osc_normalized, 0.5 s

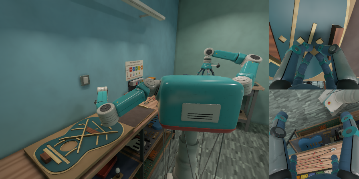R 371 -195 346, 0 0 -100, 0 100 0, 126, tips 0 -73 123, 72 0 123, 0 72 123, -72 0 123. L 39 608 86, 1 0 -100, 92 39 1, 12, tips 0 13 123, 12 0 124, 0 -13 124, -13 0 123. Base. Camera -768 257 556, 95 14 -28, 14 -99 -2

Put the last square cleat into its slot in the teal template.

[0.000, 0.000, 0.000, 0.000, 0.000, 0.000, -1.00, 0.000, 0.000, 0.000, 0.000, 0.000, 0.000, 0.000, 0.000, 0.000, 0.000, 0.000, 0.000, -0.422, 0.221, -0.092, 0.006, 0.002, -0.082, 1.00, 0.000, 0.000, 0.000, 0.000, 0.000, 0.000, 0.000, 0.000, 0.000, 0.000, 0.000, 0.000, 0.000, 0.000, 0.000]
